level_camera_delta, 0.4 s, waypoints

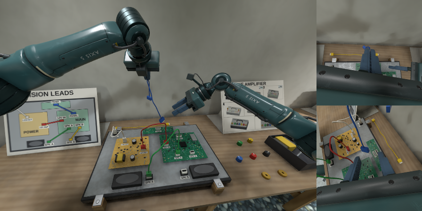R 78 261 407, -76 65 10, 13 1 99, 42. L -47 120 445, 5 71 70, 100 0 -7, 1. Base. Camera 463, 0 51 86, 100 0 0

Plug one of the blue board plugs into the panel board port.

R484550496500502500500 L546518511501482500499 B500500500
